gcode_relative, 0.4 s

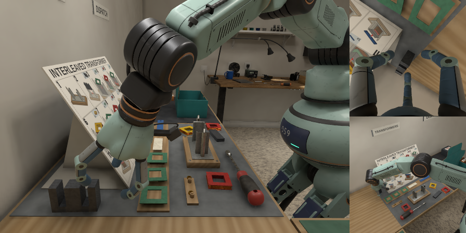R 642 294 72, 35 -26 -90, 17 96 -21, 66, tips 0 -41 146, 36 21 147, -36 21 147. Base. Camera 575 658 311, -13 -94 -31, -99 13 3

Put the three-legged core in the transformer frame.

G91 G1 X7.8 Y3.5 Z-0.1 A0.6 B-0.9 C0.5 S66.6
